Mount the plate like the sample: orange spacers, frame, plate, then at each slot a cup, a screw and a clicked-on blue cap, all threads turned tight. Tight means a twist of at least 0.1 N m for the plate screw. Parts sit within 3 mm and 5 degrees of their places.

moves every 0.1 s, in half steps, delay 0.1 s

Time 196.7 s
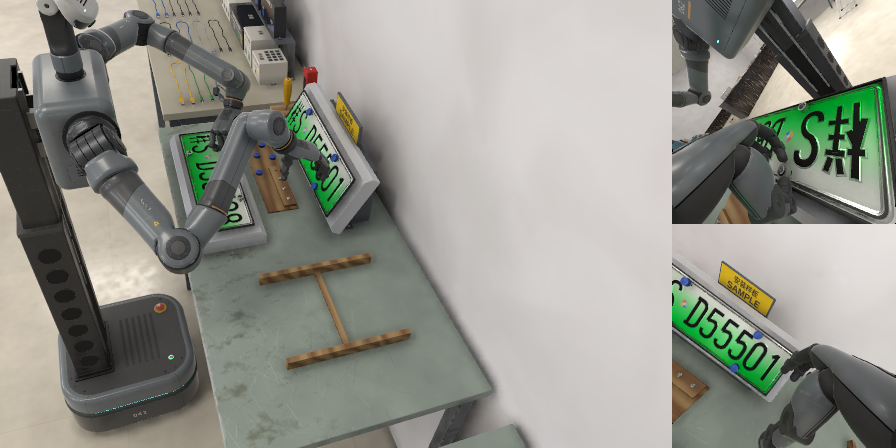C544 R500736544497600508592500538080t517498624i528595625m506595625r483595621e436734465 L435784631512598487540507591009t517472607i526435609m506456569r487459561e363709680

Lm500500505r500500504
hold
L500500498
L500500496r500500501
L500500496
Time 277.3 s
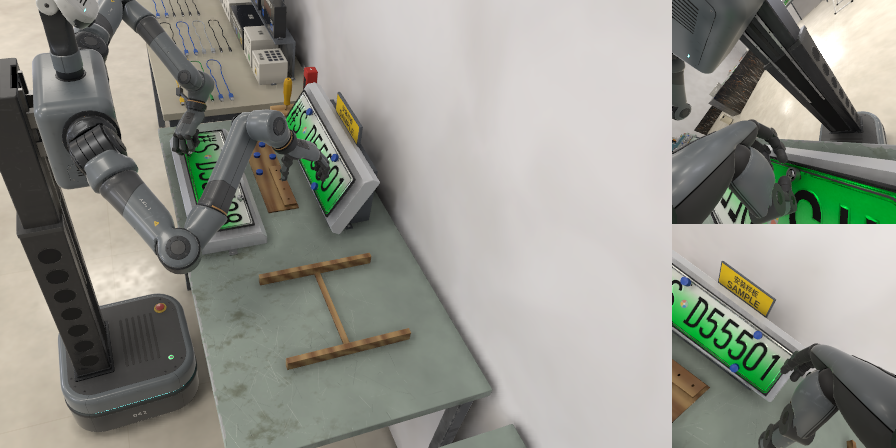C544 R500736544497600508592500538080t517498624i528595625m506595625r483595621e436734465 L409782620514599495540499592007t517470608i525437609m506456574r487460566e350689682

L498500500e480536503
Le484536501
Re500504500 Le482538501
Re498500500 Le482540499
Le482542497
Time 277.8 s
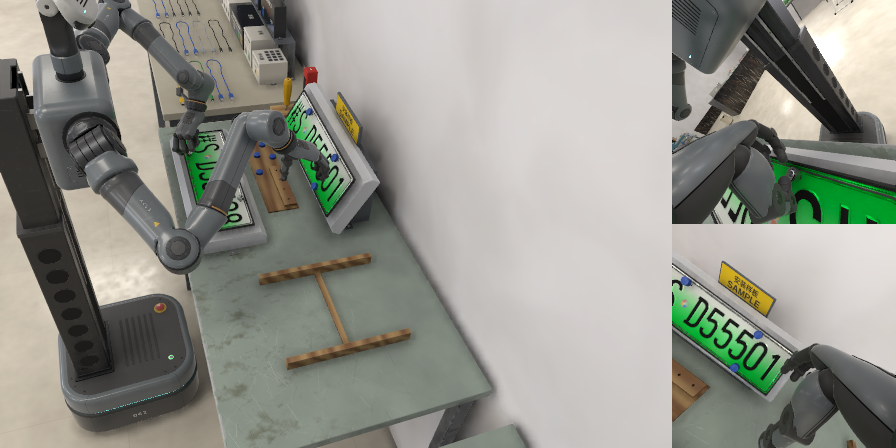C544 R500736544497600508592500538080t517498624i528595625m506595625r483595621e436734465 L409782620514599495540499592007t517470608i525437609m506456574r487460566e345699682

L500500498e480546497
Le480548495
Le480550493
L500500500500502500500e481552491
Le481558487
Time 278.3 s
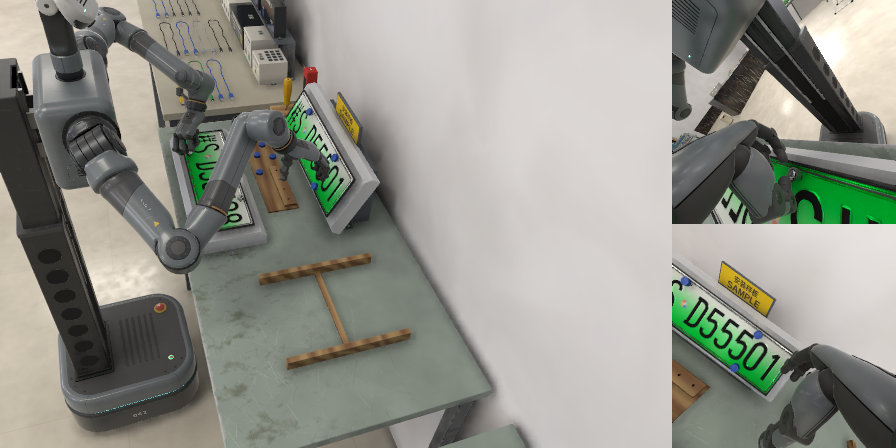C544 R500736544497600508592500538080t517498624i528595625m506595625r483595621e436734465 L409781620514599495540499592007t517470608i525437609m506456574r487460566e340711681

Le481562483
hold
L502500500e494516496
hold
hold
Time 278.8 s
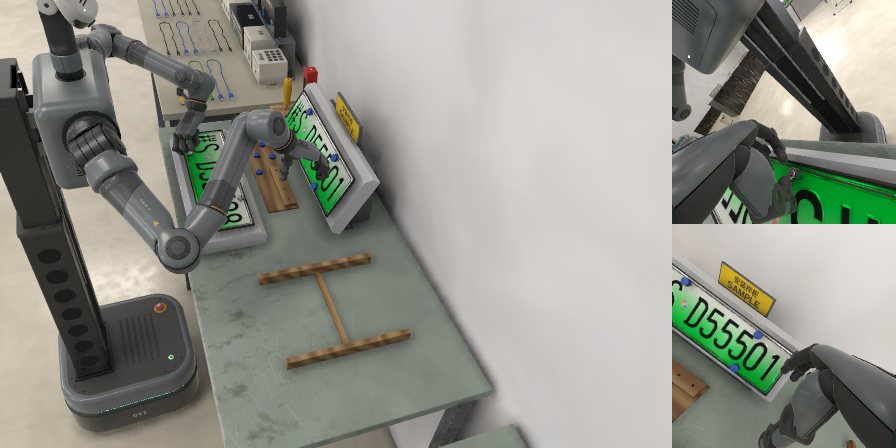C544 R500736544497600508592500538080t517498624i528595625m506595625r483595621e436734465 L409781620514599495541500591007t517470608i525437609m506456574r487460566e336722678

hold
Lt500501502i500499503m500500502
Lt499508509i501489511m500498514
Lt499524516i502473516m500482537
Lt500536512i503463510m500459545
Lt501533505i503470502m500447533
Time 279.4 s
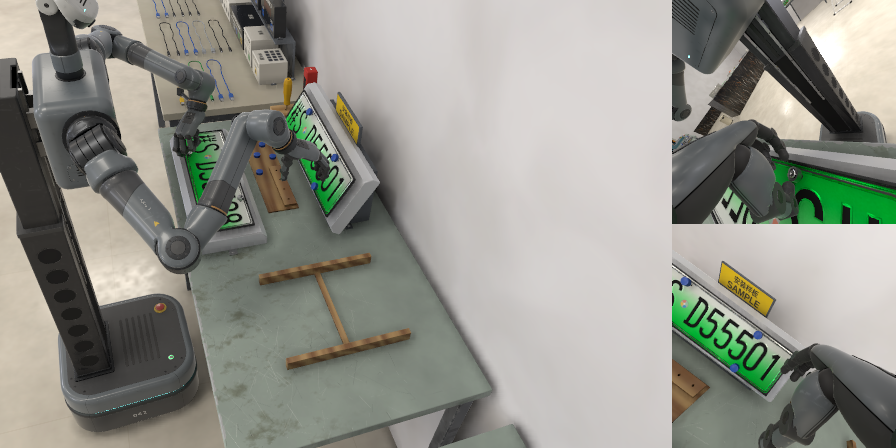C544 R500736544497600508592500538080t517498624i528595625m506595625r483595621e436734465 L409782620513599495541499591024t516480618i526423622m506454592r487460566e336723678

Lm500457512
Lm500473501
Lt500503499
hold
hold
